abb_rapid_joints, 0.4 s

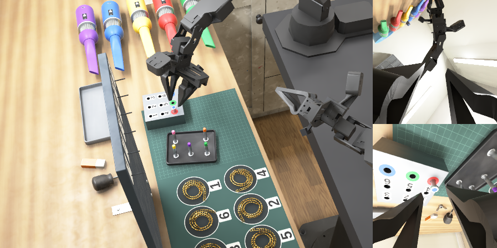R joints 28 18 92 7 43 -12, 515 -211 78, 36 28 -89, -59 80 1, 32. L joints 77 19 110 -147 51 107, 278 -64 202, 63 -77 12, 47 50 73, 30. Camera 517 615 989, -2 -63 -78, -98 16 -11
T_ROB_R: MoveAbsJ [27.9,18.3,92.2,6.5,42.7,-12.3], vmax, fine, tool0;
T_ROB_R: g_MoveTo 31.8;
T_ROB_L: MoveAbsJ [76.5,18.6,109.8,-146.5,51.3,106.9], vmax, fine, tool0;
T_ROB_L: g_MoveTo 29.6;

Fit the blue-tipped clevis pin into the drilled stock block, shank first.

T_ROB_R: MoveAbsJ [26.8,12.2,91.8,5.8,49.2,-11.7], vmax, fine, tool0;
